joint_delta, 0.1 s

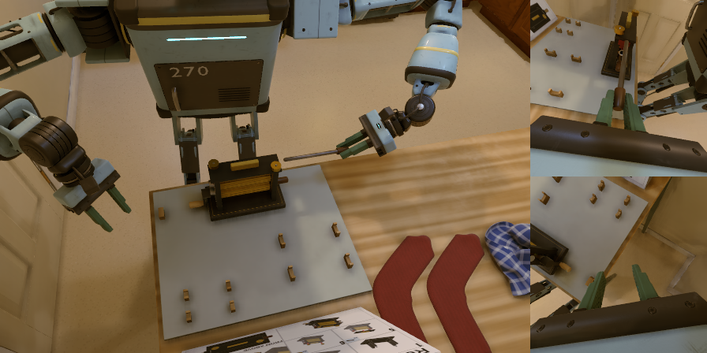R joints 99 66 -85 126 -100 64 10, 436 -225 178, 26 33 -91, 78 -63 -1, 44. L joints 47 104 -66 122 -22 48 -114, 276 331 151, 9 -84 -53, -99 -11 0, 17. Torso joints 463. Base. Camera 867 11 872, -59 11 -80, 13 99 4

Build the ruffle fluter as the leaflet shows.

R500501500501500500500500 L482459477469488480469483 B500500500
